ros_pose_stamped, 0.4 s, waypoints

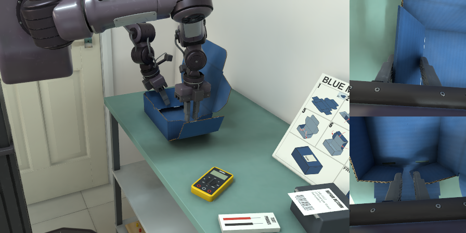R 494 -122 929, 0 0 -100, 100 -1 0, 20. L 498 98 899, 42 -4 -91, -3 -100 3, 44. Base. Camera -38 -1012 1470, 41 78 -46, 89 -45 4
right_pose: {position: {x: 0.4945, y: -0.1221, z: 0.9293}, orientation: {x: 0.709, y: 0.705, z: 0.000, w: 0.003}}
right_gripper: {position: 0.0198}
left_pose: {position: {x: 0.4977, y: 0.0984, z: 0.8989}, orientation: {x: 0.977, y: -0.013, z: 0.213, w: 0.016}}
left_gripper: {position: 0.0437}
base: {forward: 0.0000, left: 0.0000, turn_left: 0.000}

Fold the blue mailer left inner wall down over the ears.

right_pose: {position: {x: 0.4966, y: -0.1214, z: 0.9271}, orientation: {x: 0.709, y: 0.705, z: 0.000, w: 0.002}}
right_gripper: {position: 0.0200}
left_pose: {position: {x: 0.5024, y: 0.1090, z: 0.8803}, orientation: {x: 0.978, y: -0.008, z: 0.208, w: -0.004}}
left_gripper: {position: 0.0328}
base: {forward: -0.0002, left: -0.0002, turn_left: 0.000}
